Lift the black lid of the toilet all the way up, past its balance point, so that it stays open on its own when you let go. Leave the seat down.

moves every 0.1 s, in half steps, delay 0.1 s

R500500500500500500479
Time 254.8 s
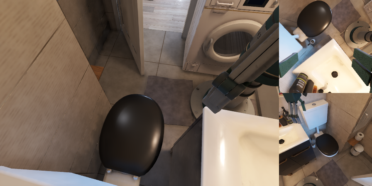C562 R543554285499600500581501559164e650399372

R496510505499504498500
R488526516501512497460
R480544525500520496460
R476558534500526491460
R469568543500530491477
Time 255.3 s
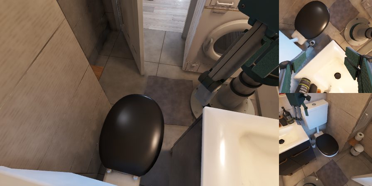C562 R539563291503600499588498547106e642401369

R465576545501534490476
R465578547500536488500
R462580547500536488471
R465578547503534489500
R462578547504534491471
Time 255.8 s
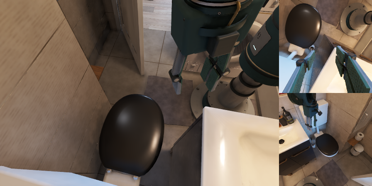C562 R530586304513599495598488515061e621408362

R463578548501536490500
R465578547501536490472
R465578547503536489500
R464578546503534489472
R462578547501534490500
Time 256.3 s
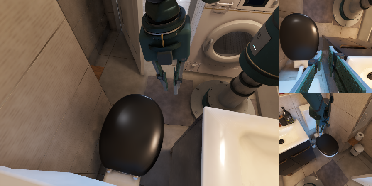C562 R520608317521597489595477480008e596419361

R465578547502536492500
R465578547502536492500
R464580546501534490500
R463580548503534489500
R463578548503536489500
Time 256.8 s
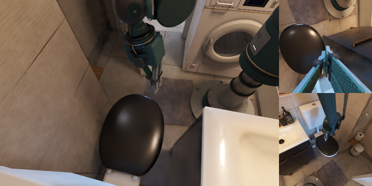C562 R510631330525595480580468449000e572436365

R462578547501536490500
R465580547501534490500
R465578547501534490500
R465578547501534490500
R465578547501536490500
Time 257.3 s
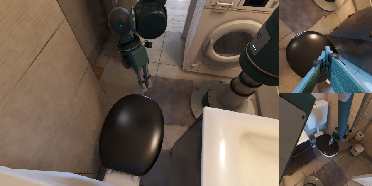C562 R500654344527592470554460426000e551456375

R462580547501536490500
R463580548501534490500
R465580547501534490500
R465578547502536492500
R462578547502536492500
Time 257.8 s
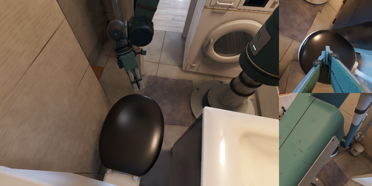C562 R489676357524589461521456413000e537478387

R463578548501536490500
R463580548501536490500
R465580547501534490500
R465580547502534492500
R465574545502534492500
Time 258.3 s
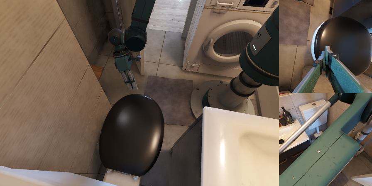C562 R479699370519586453485455412000e528502400

R469564538502530492500
R476552532502524495500
R485536522502516499500
R492522514502510499500
R496508505
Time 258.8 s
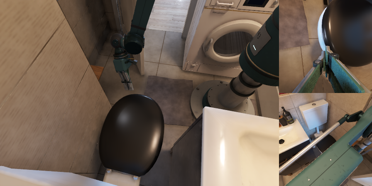C562 R474712378514585450465457417000e525516408

hold
hold
R500502500
R499514498
R496528497
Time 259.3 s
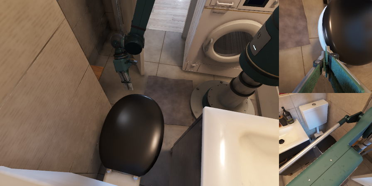C562 R473713378514586450465457417000e525517407

R496538493501500502500
R498538488
R500530479
R501520477
R502510478
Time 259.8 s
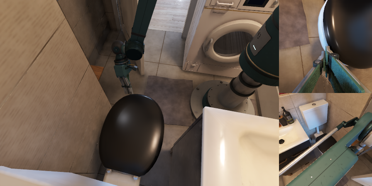C562 R473722373513586450465457417000e523525404

R500504484
R501500490
hold
hold
R500488496
R499474498
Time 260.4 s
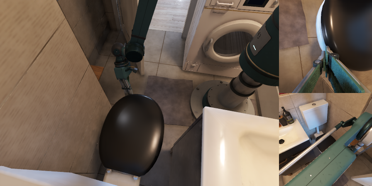C562 R473722372513586451466458416000e523524403

R501462497
R500456496
R499446494
R499434489
R496420481
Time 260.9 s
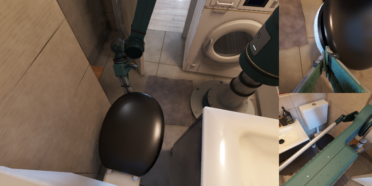C562 R473711371513586451466458416000e525512402

R494412473499504498500
R492406465497506499500
R491406459497508499500
R492408454497512499500
R491412448496514500500
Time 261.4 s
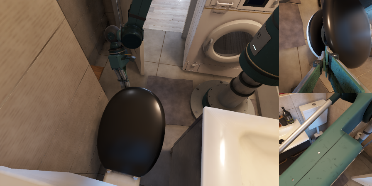C562 R471686365513586451464459417000e532489397

R492416445496516500500
R492418445496518500500
R493418442496518500500
R492422440496520500500
R492426436497520499500
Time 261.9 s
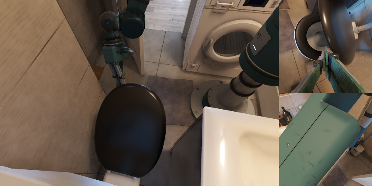C562 R468660351504585448451456425000e542469390

R492430433497520499500
R492434429496522500500
R493436426497522502500
R491438423497520502500
R490440425497520502500
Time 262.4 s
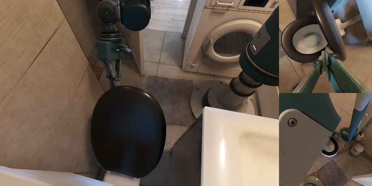C562 R466643335495585447438456435000e553453380

R489444423497522502500
R488446422497520502500
R487450420495520503500
R486452418495518503500
R487456416497516502500
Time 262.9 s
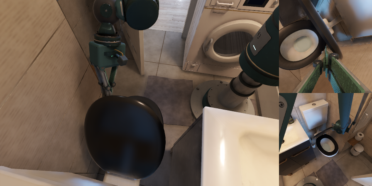C562 R463628314485584448427455449000e563443368

R486462414497516502500
R483466413495514503500
R482470411495512503500
R482472410495510503500
R482476410497508502500
